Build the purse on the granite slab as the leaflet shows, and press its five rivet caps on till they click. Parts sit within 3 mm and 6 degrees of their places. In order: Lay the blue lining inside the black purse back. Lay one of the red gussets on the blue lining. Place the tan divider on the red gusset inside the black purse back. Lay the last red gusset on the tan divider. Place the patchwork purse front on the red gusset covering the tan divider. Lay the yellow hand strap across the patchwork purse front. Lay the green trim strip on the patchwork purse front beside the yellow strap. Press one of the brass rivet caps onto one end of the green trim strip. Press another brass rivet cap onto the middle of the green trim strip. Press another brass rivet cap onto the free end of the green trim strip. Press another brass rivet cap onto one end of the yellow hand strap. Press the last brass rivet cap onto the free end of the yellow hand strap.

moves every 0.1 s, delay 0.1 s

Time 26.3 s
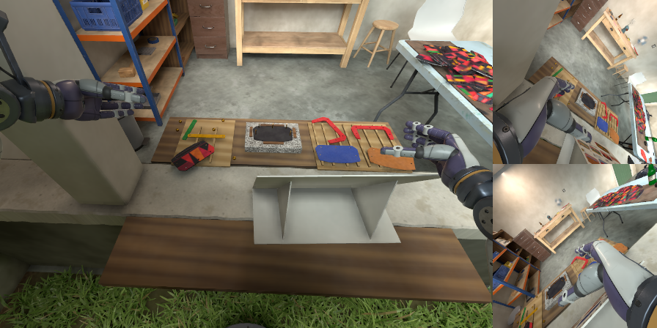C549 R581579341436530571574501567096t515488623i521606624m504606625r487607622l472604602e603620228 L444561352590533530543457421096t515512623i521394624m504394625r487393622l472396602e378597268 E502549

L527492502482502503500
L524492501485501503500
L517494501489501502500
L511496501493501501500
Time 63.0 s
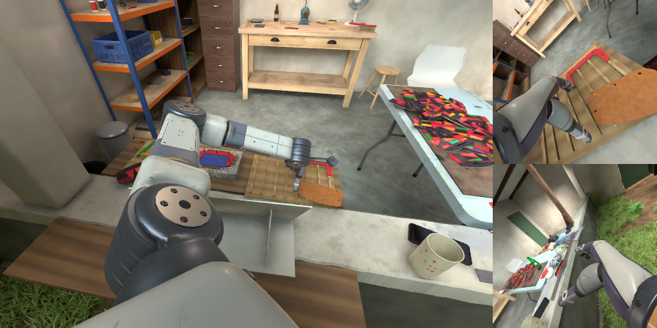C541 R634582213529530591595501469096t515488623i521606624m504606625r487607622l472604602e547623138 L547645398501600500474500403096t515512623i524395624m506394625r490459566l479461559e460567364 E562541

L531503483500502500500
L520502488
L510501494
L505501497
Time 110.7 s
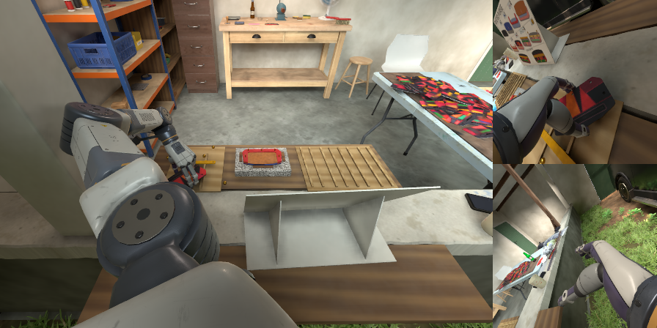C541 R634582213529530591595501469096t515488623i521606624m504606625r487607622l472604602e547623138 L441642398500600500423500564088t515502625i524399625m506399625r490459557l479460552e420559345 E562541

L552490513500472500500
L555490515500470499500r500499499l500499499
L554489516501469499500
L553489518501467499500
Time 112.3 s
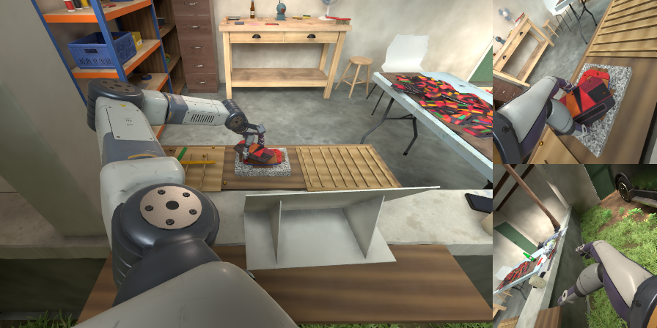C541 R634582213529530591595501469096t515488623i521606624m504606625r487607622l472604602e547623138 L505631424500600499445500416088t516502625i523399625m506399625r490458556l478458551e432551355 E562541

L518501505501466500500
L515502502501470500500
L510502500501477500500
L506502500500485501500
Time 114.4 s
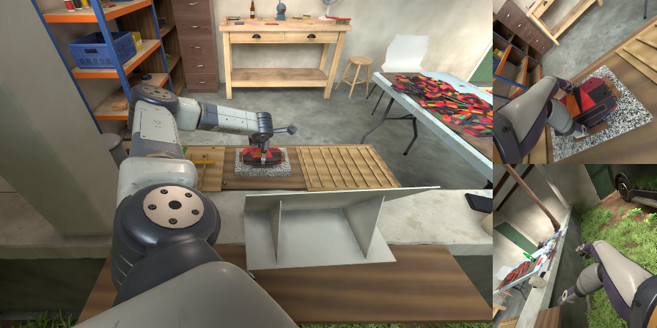C541 R634582213529530591595501469096t515488623i521606624m504606625r487607622l472604602e547623138 L513638426501600500502500400088t515503624i524400626m506400626r489457556l478458551e446557362 E562541

hold
hold
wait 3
Lt501494501i500503501m500502500
Lt500499500i500501500m500501500
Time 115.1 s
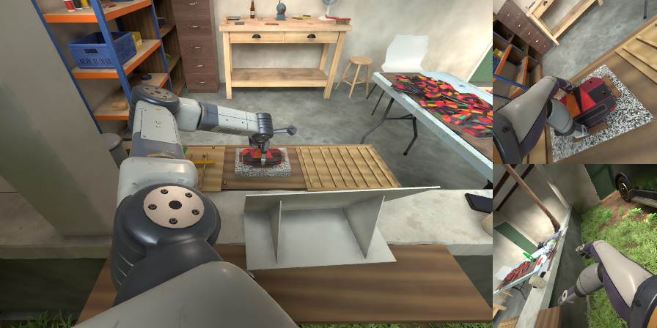C541 R634582213529530591595501469096t515488623i521606624m504606625r487607622l472604602e547623138 L513639426501600500502500400088t515503624i524400626m506400626r489457556l478458551e447557362 E562541

Lt500502500i500498500m500498500
Lt500504500i500497499m500496500
hold
Lt500504500i500501500m500499500r500501501l500501501
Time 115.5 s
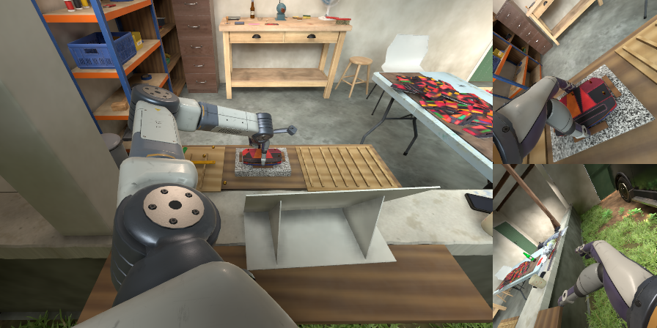C541 R634582213529530591595501469096t515488623i521606624m504606625r487607622l472604602e547623138 L513639426501600500502500400094t515506624i524398625m506397626r489457556l478458551e447557362 E562541

Lm500502500r500502502
Li500498499m500502500
Li500497499r500500502l501500501
Li500496499l501500501
Li500495498l501500501
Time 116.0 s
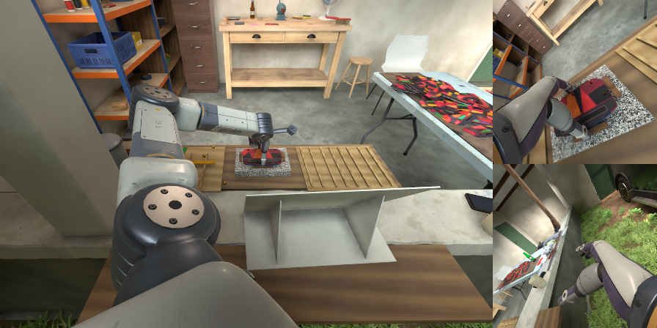C541 R634582213529530591595501469096t515488623i521606624m504606625r487607622l472604602e547623138 L513638426501600500502500400095t515509624i524400626m506398626r490459558l478459552e447557362 E562541

Ll500500501
L500496500i500499500r500500502l500501502
L500491500r500501505l501502503
L500484500
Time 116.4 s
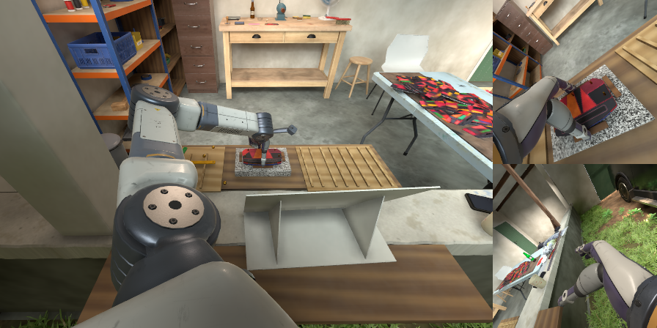C541 R634582213529530591595501469096t515488623i521606624m504606625r487607622l472604602e547623138 L513638426501600500502500400096t515509624i524399626m506398626r490459560l478460554e446557362 E562541

L500481500m500499500r500501504l501501503
L501483500
L500489500r500500502l500500502
L500494500l500500502
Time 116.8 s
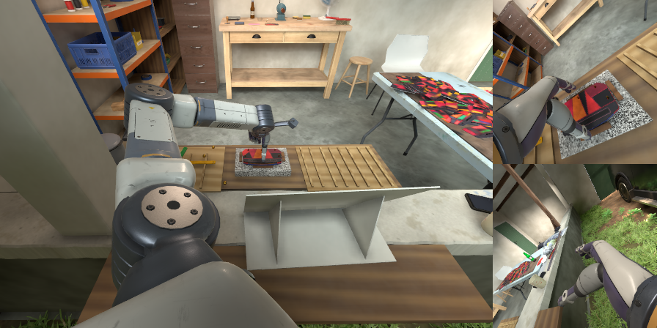C541 R634582213529530591595501469096t515488623i521606624m504606625r487607622l472604602e547623138 L513631426501600500502500400096t515509624i524397625m506397626r490460565l479461557e445556361 E562541

Lr500500501
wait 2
Lm501501500
Lt500501500i498499500m500513499
Lt500502499i495498499m499540487
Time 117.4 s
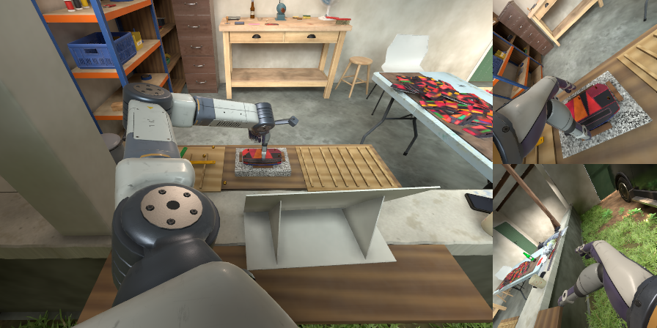C541 R634582213529530591595501469096t515488623i521606624m504606625r487607622l472604602e547623138 L513630426501600500502500400096t515509624i524397625m506397626r490460566l478461559e444556361 E562541

Lt500503499i493498498m499554464
Li494497498m500542455
Lm501520466
hold
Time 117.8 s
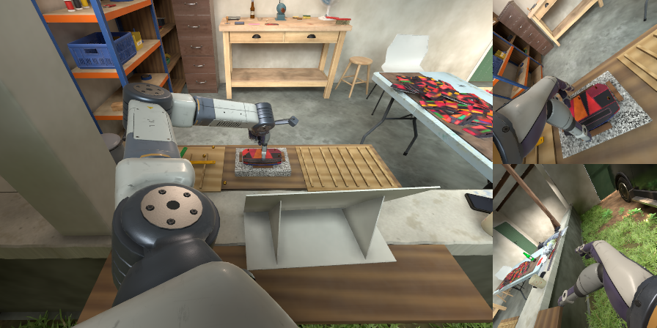C541 R634582213529530591595501469096t515488623i521606624m504606625r487607622l472604602e547623138 L513630426501600500502500400072t515511623i517398625m505451593r490460566l478461559e444556361 E562541

Lm501502493
Lm500501495
hold
hold
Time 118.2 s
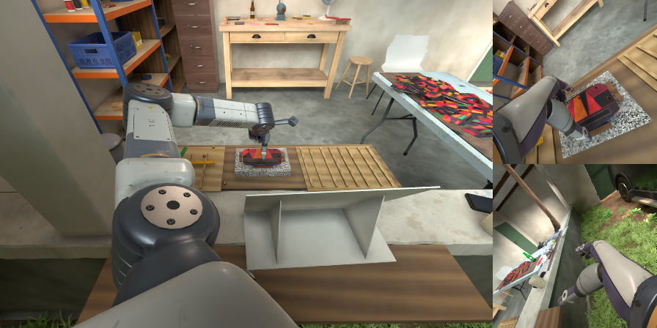C541 R634582213529530591595501469096t515488623i521606624m504606625r487607622l472604602e547623138 L513630426501600500502500400070t515512623i516399625m506456576r490460566l478461559e444556361 E562541

L493501501500497500500t500492501i499504500
L484503502500493500500t500484500i499511500
L471505503500487500500t500484499
L462506504500482500500t500488494
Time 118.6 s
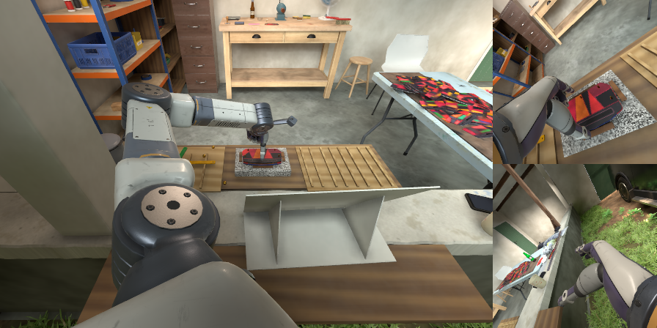C541 R634582213529530591595501469096t515488623i521606624m504606625r487607622l472604602e547623138 L510631426501600500506500400059t515505624i515404627m506457574r490460566l478461559e443555360 E562541

L452508506500478500500t500488486i500507489
L448509506499476500500t500489485i501512482
L445509506499475500500t501488488i501511484
L445509506500475501500t501489494i501509491
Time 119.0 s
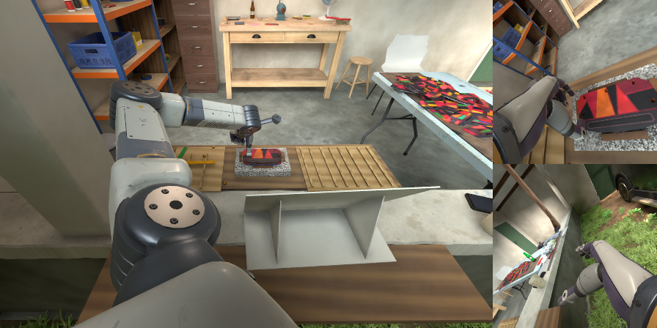C541 R634582213529530591595501469096t515488623i521606624m504606625r487607622l472604602e547623138 L493634428502600500533500405034t516487612i515418617m506457574r490460566l479461559e438554358 E562541

L445509507500475501500t501494498i500503500
L446509506500475501500t500495499i500502499m500500499
L446509506499475500500t500499500i500505499m501500500
L445509506499475500500i501506499
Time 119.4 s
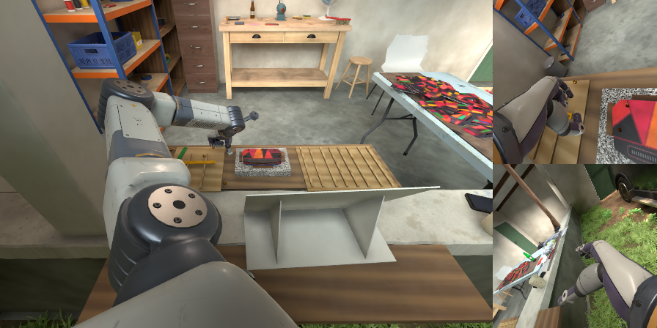C541 R634582213529530591595501469096t515488623i521606624m504606625r487607622l472604602e547623138 L472637430501600500562500422021t517477606i516425609m506457574r490460566l479461559e435552356 E562541

L445509506500475500500
L446509506500475501500i500501500
L445509506500475501500t501496499i501504498m499500498r500500498l500499499
L447509506499476501500t500500499i500502500m499500500r501500500l501500500
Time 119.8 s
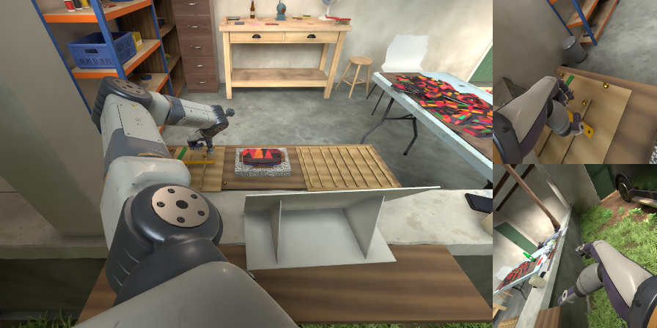C541 R634582213529530591595501469096t515488623i521606624m504606625r487607622l472604602e547623138 L450641432501600500585499447018t516476606i517431608m507457574r490460566l479461559e434552356 E562541

L451508506500478501500t501497499i501505499m500500498r500500499l501499499
L459507505500481501500t500501501i499498501m500500501r500500501l500500501
L471504504500486500500l500500501
L481502502500491500500r500500501
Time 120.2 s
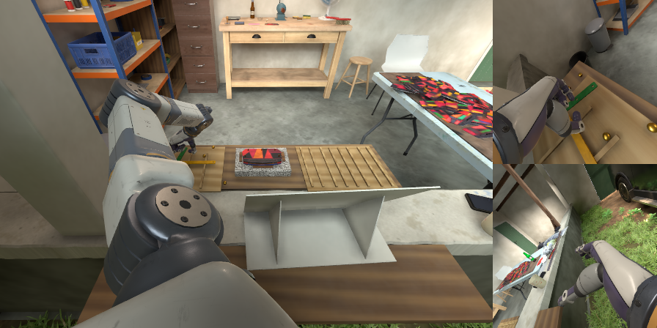C541 R634582213529530591595501469096t515488623i521606624m504606625r487607622l472604602e547623138 L431644434500600500597500475014t517474606i518434607m506457573r490460565l479461558e438554358 E562541

L491501501500496500500i500499500
L496501500500498501500
hold
hold
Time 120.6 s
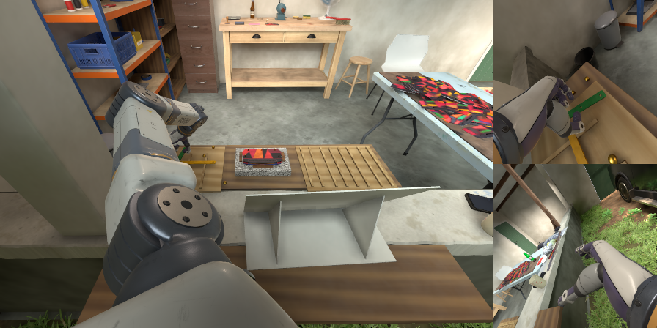C541 R634582213529530591595501469096t515488623i521606624m504606625r487607622l472604602e547623138 L426645435500600500599500484016t517475607i517431607m506457574r490460566l479461560e439556359 E562541

hold
L500500500
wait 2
L500505500
L499510499
L499514499
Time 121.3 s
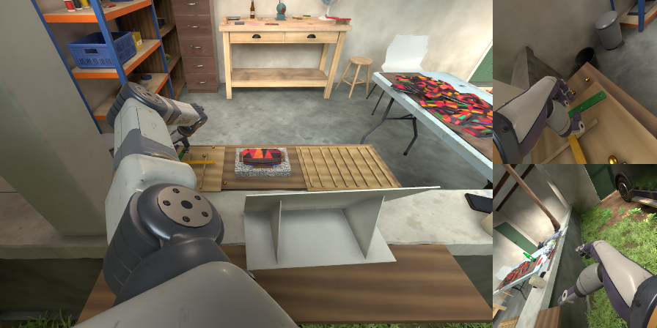C541 R634582213529530591595501469096t515488623i521606624m504606625r487607622l472604602e547623138 L426645435500600500599500484016t517475607i517431607m506457574r490460566l479461560e440556359 E562541

L500513499
L500511500
L500510500
hold
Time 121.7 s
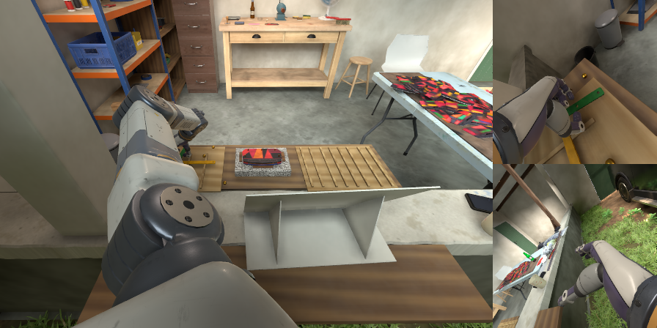C541 R634582213529530591595501469096t515488623i521606624m504606625r487607622l472604602e547623138 L426650434500600500599500484016t517475607i517431607m506457574r490460566l479461560e442558360 E562541

L500505500500500500500
hold
hold
hold
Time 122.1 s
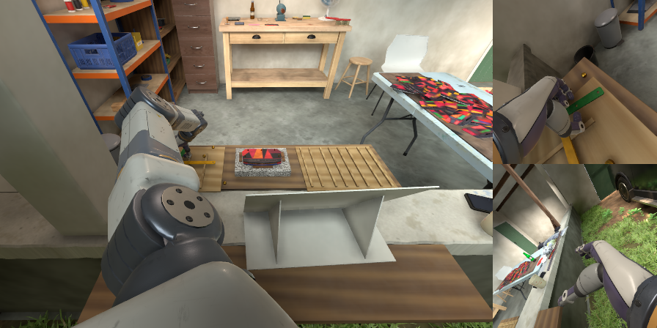C541 R634582213529529591595501469096t515488623i521606624m504606625r487607622l472604602e547623138 L425651435501600500599499484017t517475607i517431607m506457574r490460566l479461560e442559360 E562541

L501503500
L501501500t500494499i500506500
Lt500488500i501512501
L500501501
Lt501491500i501505500
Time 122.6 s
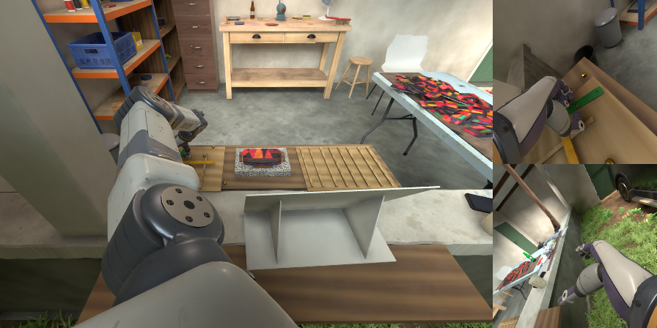C541 R634582213529530591595501469096t515488623i521606624m504606625r487607622l472604602e547623138 L426651434501600500599499484010t517472606i518436608m506457574r490460566l479461560e442558360 E562541

Lt500503500i500501499
Lt501504499i501503498m500500498r500500498l500500499
Lt500501498i501506497m500500497r500500497l501500497
Li501506497m500500497
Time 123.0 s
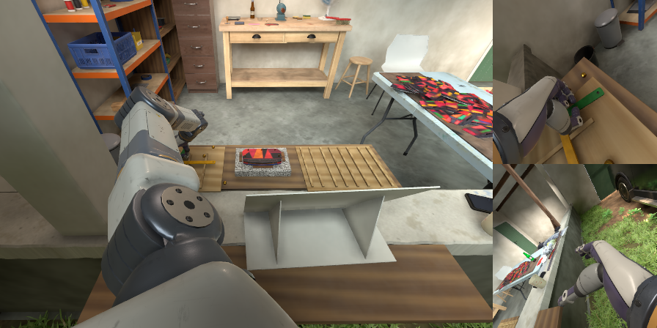C541 R634582213529530591595501469096t515488623i521606624m504606625r487607622l472604602e547623138 L426651435500600500599500484002t517467606i518442608m506457574r490460566l479461559e442559360 E562541

Lt500497498i500505498m500500497r500500497l501499497
Lt500497499m500500497r500500497l501500497
Lt500498502i499496503m500500504r500500503l500500503
Lt500500502i499497502
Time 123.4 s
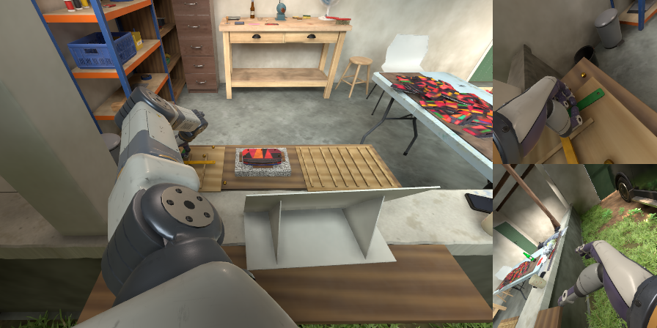C541 R634582213529530591595501469096t515488623i521606624m504606625r487607622l472604602e547623138 L426651435500600500599500484000t518464604i519448605m506457569r490460562l479460556e442559360 E562541

Lt500499502i499496502r500499504l500500503
Lr500500502l500500501
Li500498501
hold
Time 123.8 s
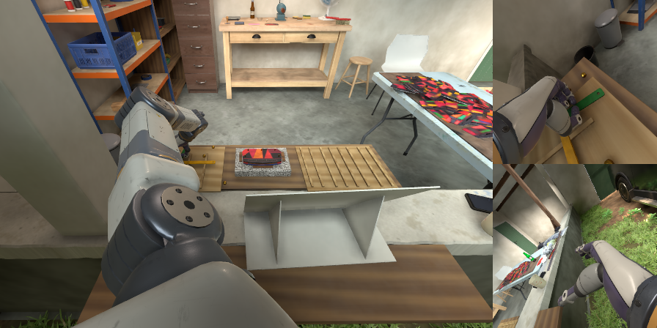C541 R634582213529530591595501469096t515488623i521606624m504606625r487607622l472604602e547623138 L426651435500600500599500484000t518463606i519444607m506457574r490460566l479461559e442559360 E562541

hold
hold
Li499499501
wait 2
L500499500t500502500i499497501
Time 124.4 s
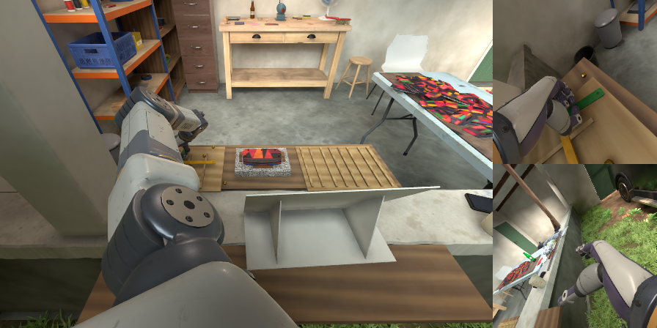C541 R634582213529530591595501469096t515488623i521606624m504606625r487607622l472604602e547623138 L426651435500600500599500484000t518462606i519443608m506457574r490460566l479461559e442559360 E562541

L501493500500502500500t499513501i497485500
L502486499500504500500i497483500
L506484496500513500500i499490499
L510488493500522500500t500504499i500499499
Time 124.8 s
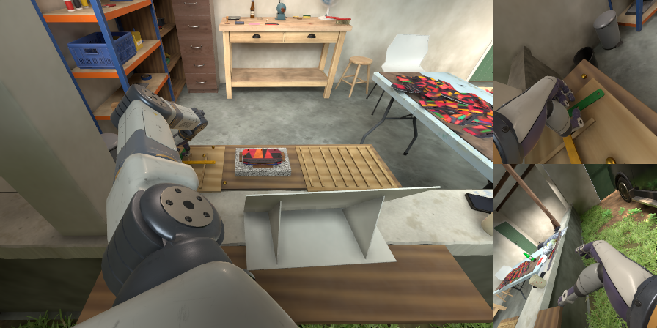C541 R634582213529530591595501469096t515488623i521606624m504606625r487607622l472604602e547623138 L426648434500600500598500481013t517472607i517431608m506457574r490460566l479461559e440557359 E562541

L514494491500530500500t500501499
L516497491500533500500i500502500
L516498491500534500500
L516498490500534500500
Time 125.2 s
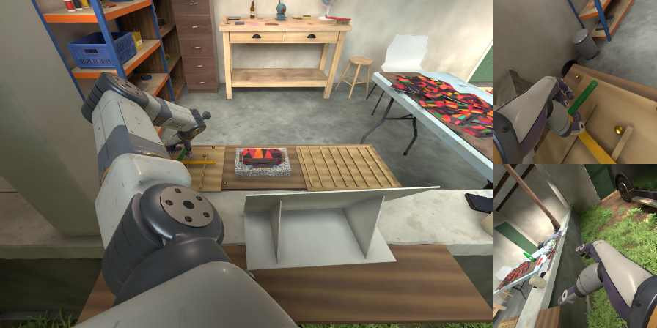C541 R634582213529530591595501469096t515488623i521606624m504606625r487607622l472604602e547623138 L431645432500600500586500448017t517475606i517430607m506457574r490460566l479461559e431549354 E562541

L516498490500534500500
L516498490500534500500
L516498491500534499500e486488487
L516498491500534499500
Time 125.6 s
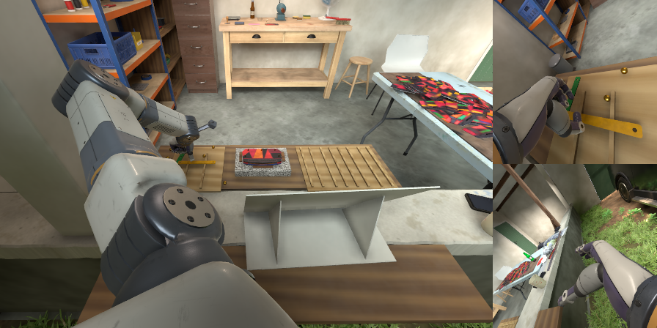C541 R634582213529530591595501469096t515488623i521606624m504606625r487607622l472604602e547623138 L437644428499600500553501415017t517475606i517431608m506457574r490460566l479461559e425542349 E562541

L515498491500531500500
L512498492500527500500
L509499494500519500500
L505499497500511500500
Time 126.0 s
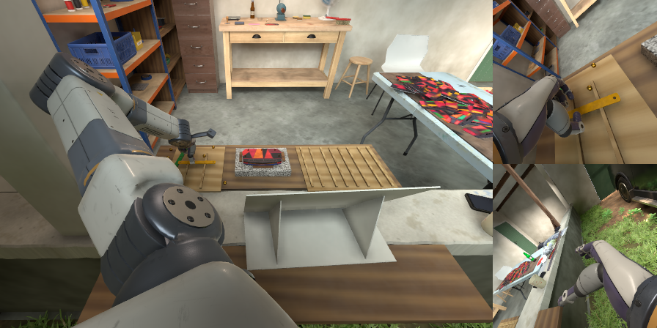C541 R634582213529530591595501469096t515488623i521606624m504606625r487607622l472604602e547623138 L443643425499600500514501401017t517475606i517431608m506457574r490460566l479461559e422538346 E562541

L503500499500506499500
L502500500500504499500
hold
hold
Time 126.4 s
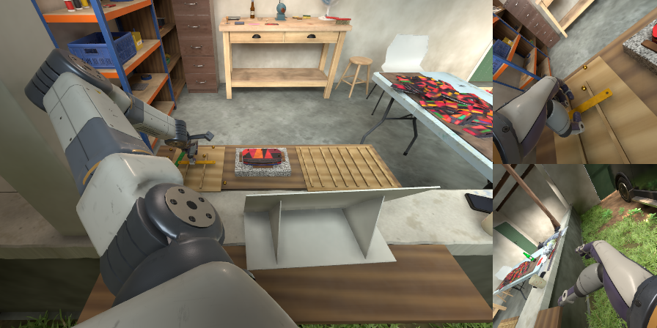C541 R634582213529530591595501469096t515488623i521606624m504606625r487607622l472604602e547623138 L445643424500600501502501400017t517475606i517431608m506457574r490460566l479461559e422537345 E562541

hold
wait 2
L500504499
L501508498499500500500
L501511499
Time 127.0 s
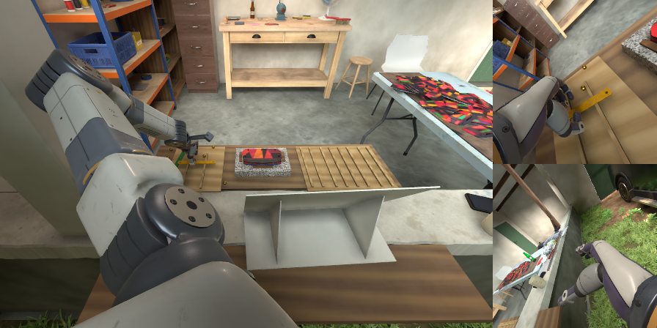C541 R634582213529530591595501469096t515488623i521606624m504606625r487607622l472604602e547623138 L445644423500600501501501400017t517475606i517431608m506457574r490460566l479461559e422537345 E562541

L500511500
L500511500
L500509499
hold
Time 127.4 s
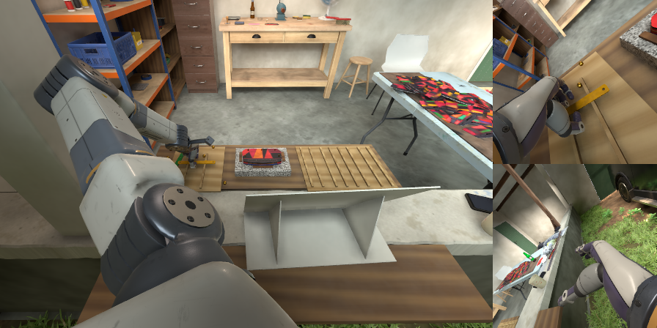C541 R634582213529530591595501469096t515488623i521606624m504606625r487607622l472604602e547623138 L445648423500600500501500400017t517475606i517431608m506457574r490460566l479461559e423540347 E562541

L500502500
hold
Lt501495500i501506500
Lt501489500i502512500
Li501512500
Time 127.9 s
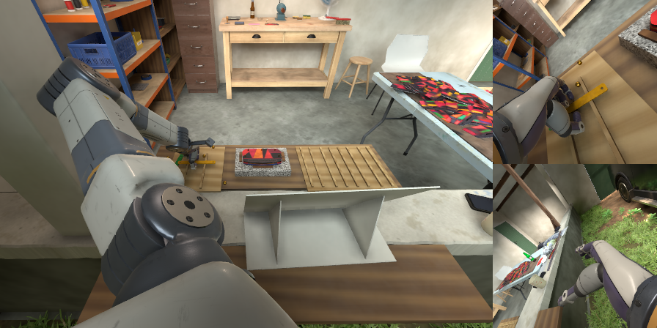C541 R634582213529530591595501469096t515488623i521606624m504606625r487607622l472604602e547623138 L445649423500600500501500400016t517475606i517432608m506457574r490460566l479461559e423541347 E562541

Lt500492500i500505500
Lt500501500i500501499
Lt500503498i501504497m500500499r500500498l500500499
Lt500501497i501506496m500500497r500500497l500500497
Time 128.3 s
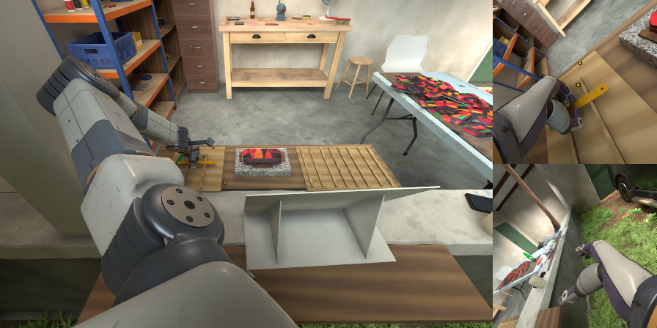C541 R634582213529530591595501469096t515488623i521606624m504606625r487607622l472604602e547623138 L445649423500600500501500400005t517467608i518439609m506457574r490460566l479461559e423541347 E562541

Ll501500497
Lt501495498i501505499m500500497r500500497
Lm500500497r500500497l501499498
Lm500500497l500500498
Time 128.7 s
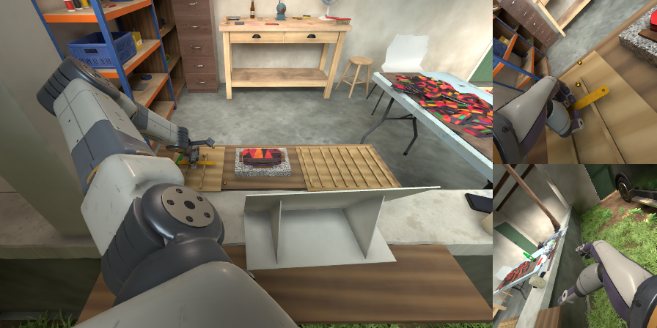C541 R634582213529530591595501469096t515488623i521606624m504606625r487607622l472604602e547623138 L445649423500600500501500400006t518470606i518441607m506457571r490460563l479461556e423541347 E562541

Li501506497m500500497r500500497l500500498
Lm500500497r500500497l500500498
hold
Li501507497m500500497r500499497l500499498
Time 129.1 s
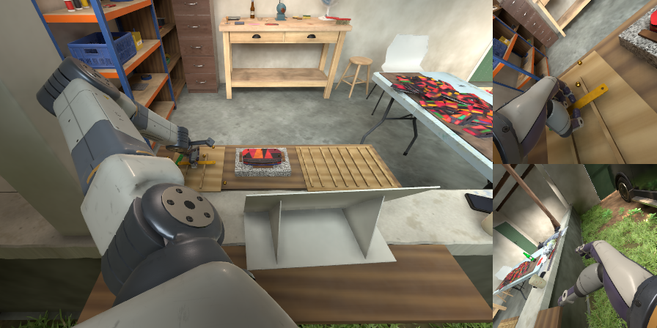C541 R634582213529530591595501469096t515488623i521606624m504606625r487607622l472604602e547623138 L445649423500600500501500400005t519469607i519440608m506457567r491460560l479461554e423541347 E562541

hold
L499501500
Lt499497497m500499498r499499499l500499499
hold
hold
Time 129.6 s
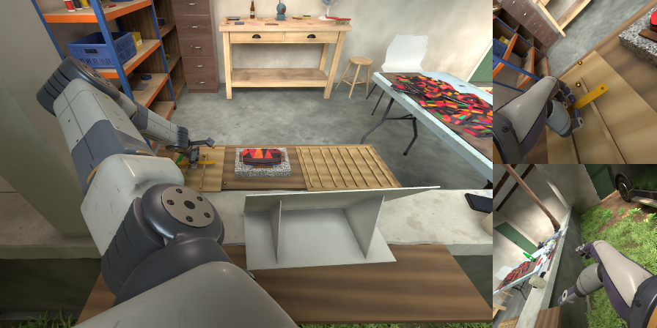C541 R634582213529530591595501469096t515488623i521606624m504606625r487607622l472604602e547623138 L445649423500600500501500400006t519469607i518440609m506456564r490459557l479459552e423541347 E562541

L501493500m500499499r500498499l500499499
L506485500
L520479501
L536480500
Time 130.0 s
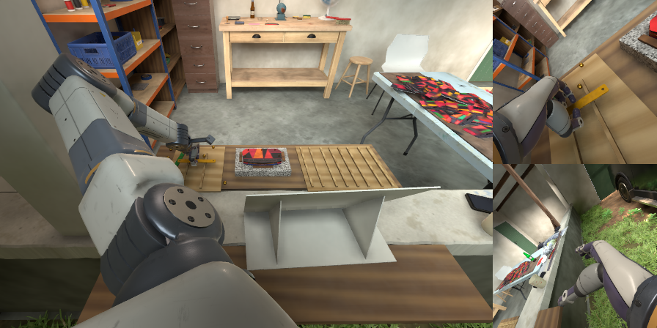C541 R634582213529530591595501469096t515488623i521606624m504606625r487607622l472604602e547623138 L446646423500600500501500400006t518468607i518440609m506455562r490457556l478458551e423539346 E562541

L548481500
L554483501
L556485501
L558487501
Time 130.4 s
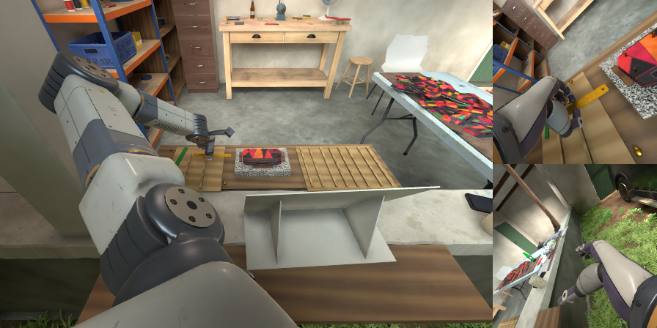C541 R634582213529530591595501469096t515488623i521606624m504606625r487607622l472604602e547623138 L465638424500600500501500400006t518468607i518440609m506455562r490457556l478458550e424539347 E562541

L559491500
L559495500
L559498500
L558499501500501500500
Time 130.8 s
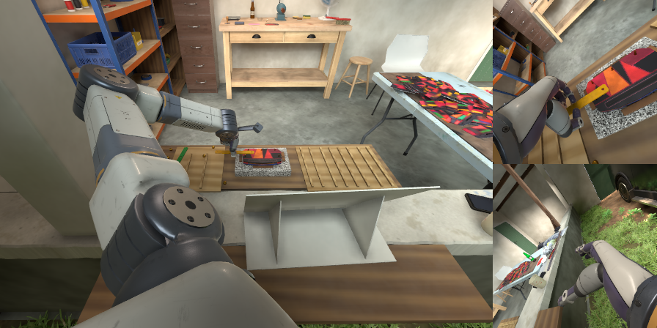C541 R634582213529530591595501469096t515488623i521606624m504606625r487607622l472604602e547623138 L488635424500600500501500400006t518468607i518440609m506455562r490457556l478458550e430545353 E562541

L554500501
L546500500
L534500500
L522500500
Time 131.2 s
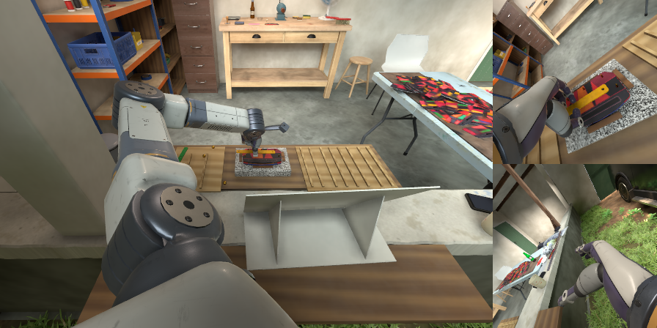C541 R634582213529530591595501469096t515488623i521606624m504606625r487607622l472604602e547623138 L508635424500600500501500400006t518468607i518440609m506455562r490457556l478458550e440554359 E562541

L510500500
L504500500
hold
L501500500
hold
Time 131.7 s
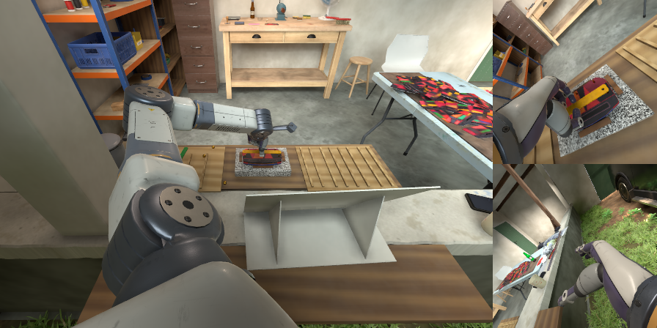C541 R634582213529530591595501469096t515488623i521606624m504606625r487607622l472604602e547623138 L512635424500600500501500400006t518468607i518440609m506455562r490457556l478458550e444557361 E562541

hold
hold
Lt499498498i501508495
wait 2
L500503501502501498500
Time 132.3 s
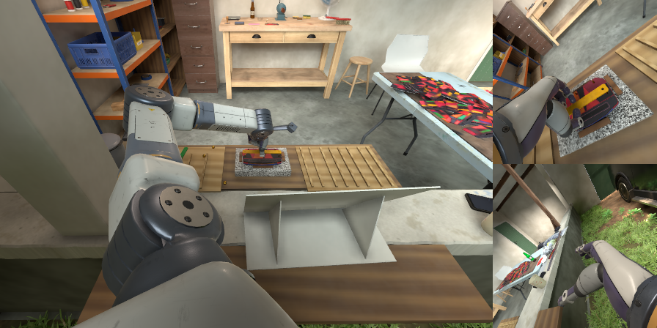C541 R634582213529530591595501469096t515488623i521606624m504606625r487607622l472604602e547623138 L512635424500600500501500400006t518469607i518440608m506455562r490457556l478458550e444557361 E562541

L501505501504501497500
L500508501504501497500
L501508501503501498500
L500508501
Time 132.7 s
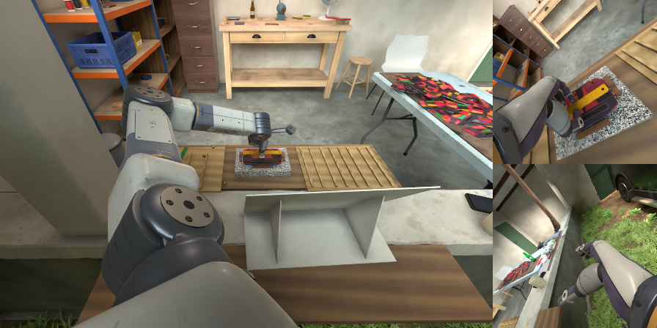C541 R634582213529530591595501469096t515488623i521606624m504606625r487607622l472604602e547623138 L512636425503600503499504400006t518469607i518441608m506455562r490457556l478458550e443557360 E562541

L500507500
L500506500
L500505500
L500504500
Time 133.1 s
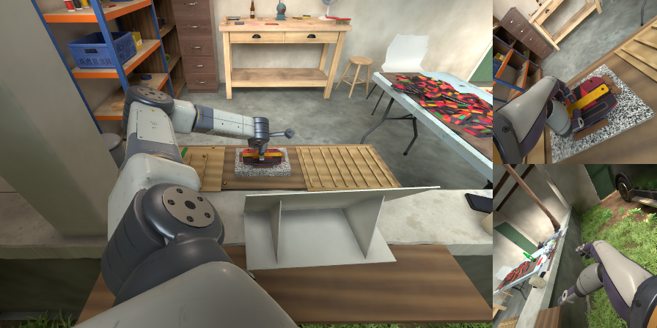C541 R634582213529530591595501469096t515488623i521606624m504606625r487607622l472604602e547623138 L512639425504600505499505400006t518469607i518441608m506455562r490457556l478458550e444558361 E562541

hold
hold
hold
hold
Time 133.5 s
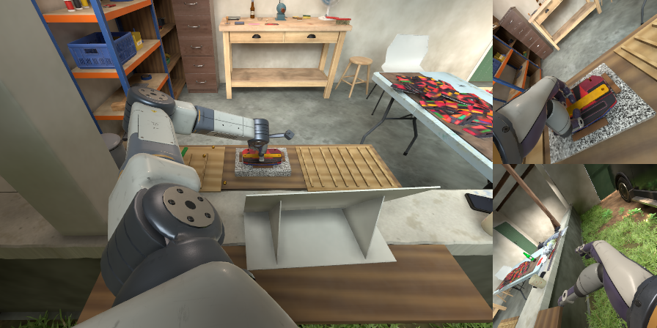C541 R634582213529530591595501469096t515488623i521606624m504606625r487607622l472604602e547623138 L512640425504600505499505400006t518469607i518441608m506455562r490457556l478458550e444558361 E562541

Lt499499499i501504499
Lt501500500i500501500
Lt500502500i500498500
Lt500505500i499495500
Li499493500m500500501
